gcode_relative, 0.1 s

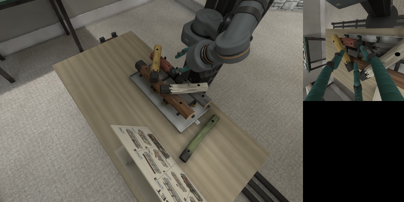R 352 109 216, -14 -58 -80, -74 60 -30, 62. Base. Camera 771 395 714, -34 -38 -86, -78 63 4

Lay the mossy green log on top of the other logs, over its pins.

G91 G1 X-0.4 Y13.9 Z-0.8 A0.0 B-0.3 C4.2 S62.3
